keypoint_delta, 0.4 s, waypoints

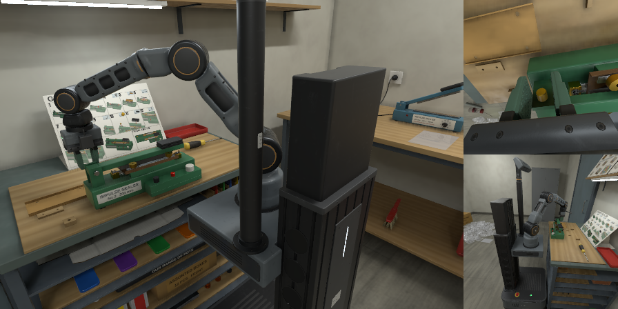R -436 342 771, 0 100 0, 76 0 65, 30. Base. Camera 467, -1 39 92, 100 2 0

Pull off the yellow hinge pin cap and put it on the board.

R500500500517500514482500484 B500500500
